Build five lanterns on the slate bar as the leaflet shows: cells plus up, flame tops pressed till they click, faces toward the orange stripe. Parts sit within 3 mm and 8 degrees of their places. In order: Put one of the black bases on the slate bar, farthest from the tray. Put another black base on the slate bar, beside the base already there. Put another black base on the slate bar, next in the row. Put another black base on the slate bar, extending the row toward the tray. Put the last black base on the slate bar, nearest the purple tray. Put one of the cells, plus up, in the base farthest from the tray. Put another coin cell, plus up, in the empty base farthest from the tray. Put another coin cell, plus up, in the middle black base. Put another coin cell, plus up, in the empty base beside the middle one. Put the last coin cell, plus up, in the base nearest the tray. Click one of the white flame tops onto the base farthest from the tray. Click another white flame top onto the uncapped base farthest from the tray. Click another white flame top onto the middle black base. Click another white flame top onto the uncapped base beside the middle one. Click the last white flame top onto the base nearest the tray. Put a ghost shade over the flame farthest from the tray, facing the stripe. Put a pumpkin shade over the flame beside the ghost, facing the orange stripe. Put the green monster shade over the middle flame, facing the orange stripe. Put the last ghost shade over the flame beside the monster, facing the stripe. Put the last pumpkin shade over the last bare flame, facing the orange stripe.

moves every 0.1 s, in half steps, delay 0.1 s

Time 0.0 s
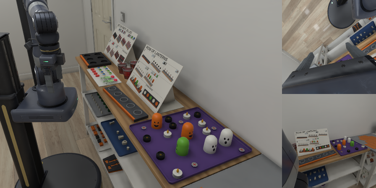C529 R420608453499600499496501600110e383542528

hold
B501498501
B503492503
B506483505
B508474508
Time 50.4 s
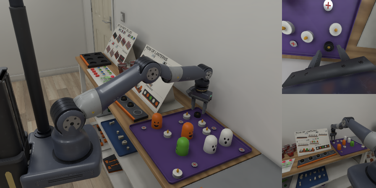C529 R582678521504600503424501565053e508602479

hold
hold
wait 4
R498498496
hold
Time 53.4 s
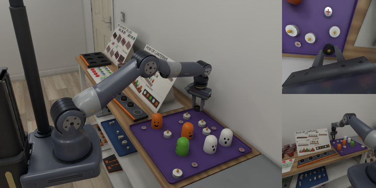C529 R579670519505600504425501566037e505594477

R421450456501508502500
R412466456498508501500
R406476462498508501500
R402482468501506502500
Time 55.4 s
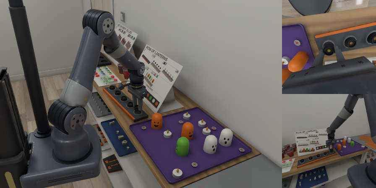C529 R499676521505600503440501580037e462555474

hold
hold
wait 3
R501510497
R501520497
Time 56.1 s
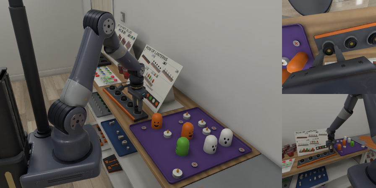C529 R499676521505600503440501580037e462555475

R498522496
R498516496
hold
hold
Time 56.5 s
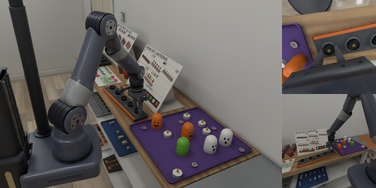C529 R500680521506600503440501580037e464557477

hold
R499500498501500502510
hold
R499498498500500500500
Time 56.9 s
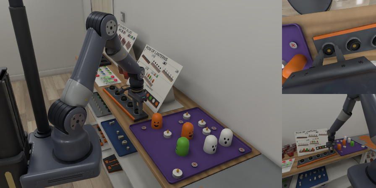C529 R500681521505600503440500580046e464557477

hold
hold
hold
R500484496
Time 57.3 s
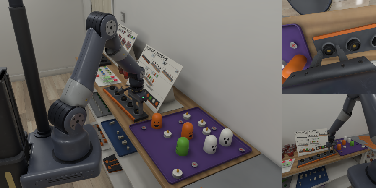C529 R499680521505600503440500580047e464557477

R503470488500500500491
R509464464498504501500
R515466439499512503500
R522476418497518504500
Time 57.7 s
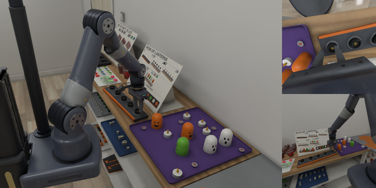C529 R501674514504600502443500582038e462553470

R525490405497520504500
R524506408498520505500
R521516421497516504500
R515524444496510502500
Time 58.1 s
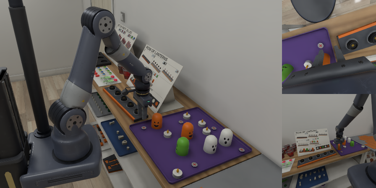C529 R506674495501600501455500589038e464551462

R507528465
R503524483500500500500
R501518493
R501512497
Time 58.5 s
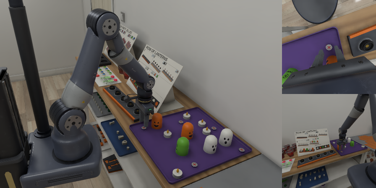C529 R507679490500600500457500590038e467552462

R499508498
R499504498
hold
hold
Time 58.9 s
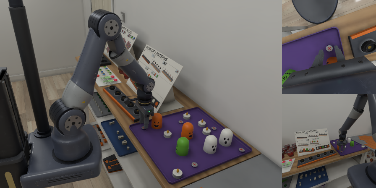C529 R508681490501600500457500590038e469553463

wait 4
R500500500
hold
hold
hold
R502510499
R502522499
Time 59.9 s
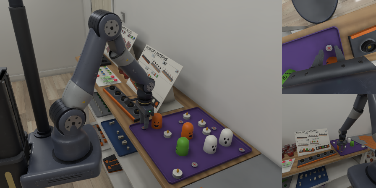C529 R508681490501600500457500590038e469553463

R502522499
R499514498
R499506498
hold
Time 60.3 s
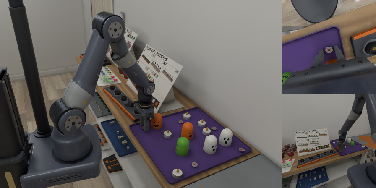C529 R508686491501600500457500590038e472555465

hold
R499500498500500500479
hold
hold
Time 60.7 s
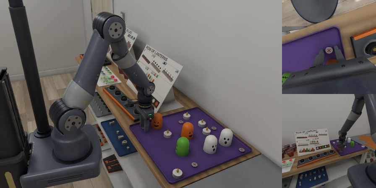C529 R508686490501600500457500590031e472556465

R500498500
hold
hold
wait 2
R499484498
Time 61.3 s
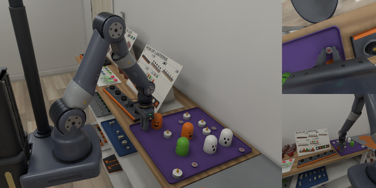C529 R508686491501600500457500590023e472556465

R496464502
R491444518
R482434536
R468436558500498500500
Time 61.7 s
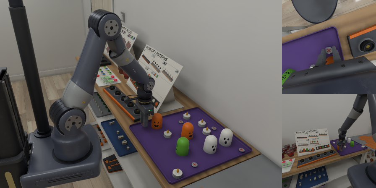C529 R507679492501600500457500590023e467552463

R458448574500496500500
R455464585
R454474587501496502500
R453482590
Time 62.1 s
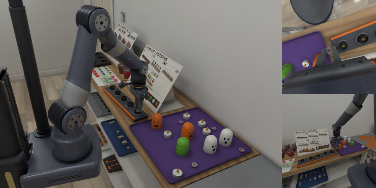C529 R498667510501600499455501589023e457550466

R453486590503496501500
R452490588
R452494588500496500500
R451498591
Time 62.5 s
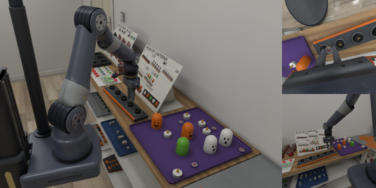C529 R489664527501600500453501588023e455552472

R453498590501496502500
R453498590503496501500
R453500590
R451502591502496499500
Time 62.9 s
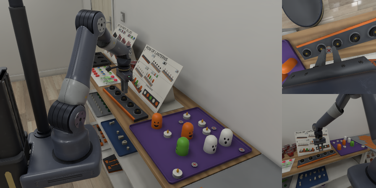C529 R479664548501600500450501587023e452557484

R452502588
R452504588501496502500
R452506588
R453508585
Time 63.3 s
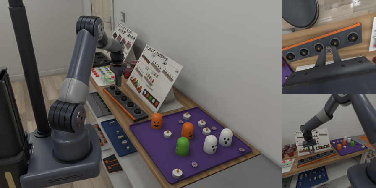C529 R468664568501600500448501586023e449566496

R457510577502498499500
R467512561
R476512543
R485512525
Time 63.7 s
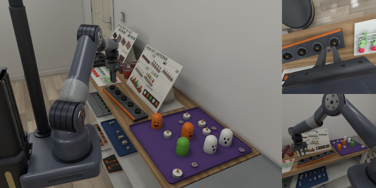C529 R459667586501600500447501585023e445578509

R493510512
R496510506
R498506501
R499502498
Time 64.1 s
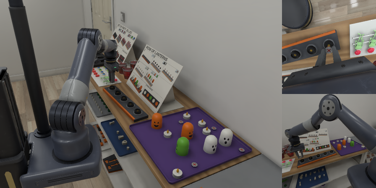C529 R457669589501600500447500585023e444581511

hold
hold
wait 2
R501510497
R501522497
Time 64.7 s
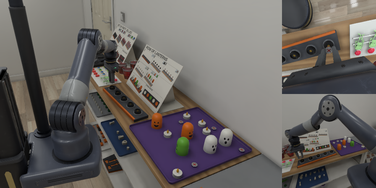C529 R457670589501600500447500585023e444581511

R501528497
R501526497
R501520497
R500512500
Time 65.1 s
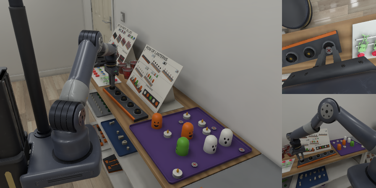C529 R457676589501600500447500585023e445583513

R499506498
hold
hold
hold
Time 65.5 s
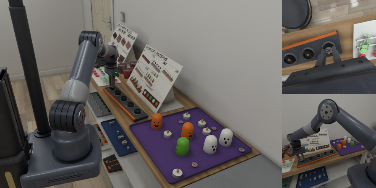C529 R457677589501600500447500585023e445584513

R501498497500500500510
hold
hold
hold
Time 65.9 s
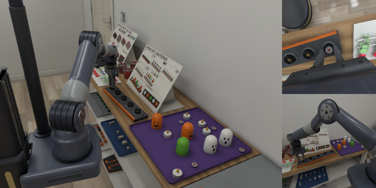C529 R457677589501600500447500585033e445584513

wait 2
R501482497
R505464493
R526450476
R546448457
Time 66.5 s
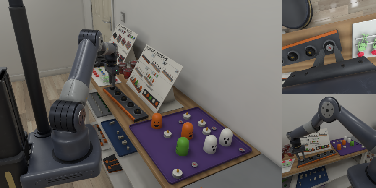C529 R458673588501600500447500585033e445582512

R564456440
R569466431
R572476425
R570482421498500501505
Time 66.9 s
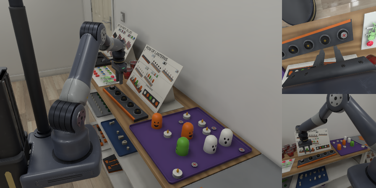C529 R472664575501600501447500585033e450572502

R570486419
R570490419
R571492418
R570494419
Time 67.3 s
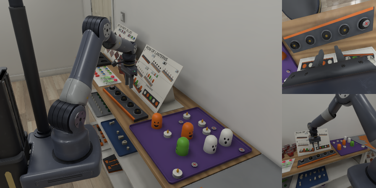C529 R488662557500600500447500585038e456564491

R571496418
R571496418
R572498420
R574498424
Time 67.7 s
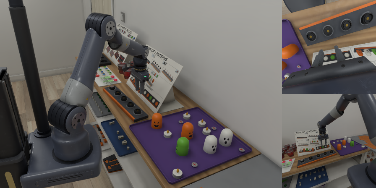C529 R503661540500600500447500585038e462559482

R577498425
R578498428
R582500431
R584500435
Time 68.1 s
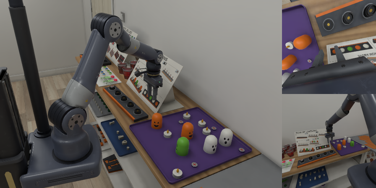C529 R520661524500600500447500585038e469558475

R586502438
R589504445
R593514450
R590526456
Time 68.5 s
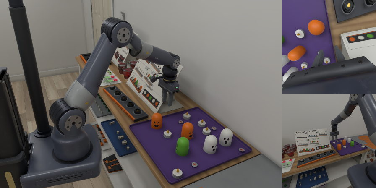C529 R540662511500600499447501585038e478561470

R579544466
R564558476
R538556486
R516548492501500497500
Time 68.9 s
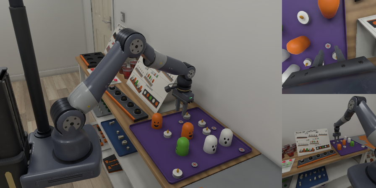C529 R556674505500600499447501585038e493573470

R502534499
R497524499
R497516499
R499510498
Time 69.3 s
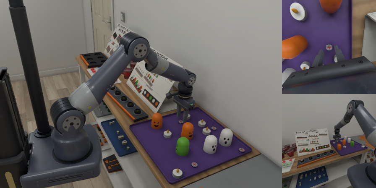C529 R557680504501600499447501585038e495575471

hold
hold
hold
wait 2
R499510498
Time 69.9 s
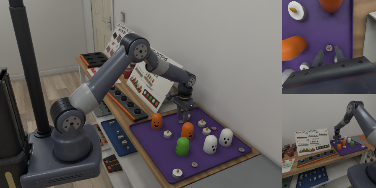C529 R557681505501600499447501585038e495576471

R500520500
R500520500
R499512498
R498506496
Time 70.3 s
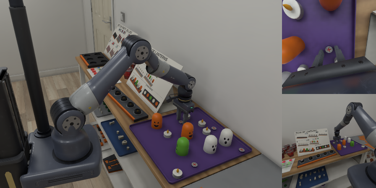C529 R557685505501600499447501585038e497578472

hold
hold
R497498499500500500479
hold
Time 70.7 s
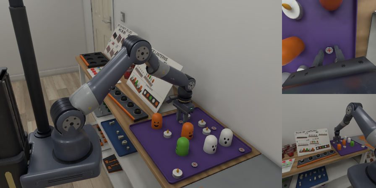C529 R557685505501600499447501585038e497578472

hold
hold
hold
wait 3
R499480498
